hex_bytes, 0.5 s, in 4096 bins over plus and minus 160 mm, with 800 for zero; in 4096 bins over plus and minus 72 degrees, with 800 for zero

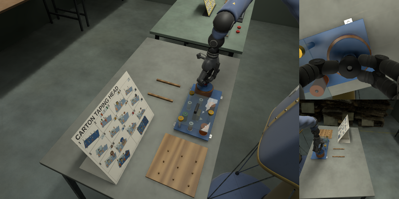R 323 794 894, 1 100 -1, 71 0 70, 29, tips 0 -28 158, 15 24 160, -15 25 160. Base. Camera 903, 0 73 69, 100 0 0

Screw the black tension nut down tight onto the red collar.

8028097FD807805DC3E7B800800800800800800800800800800800800
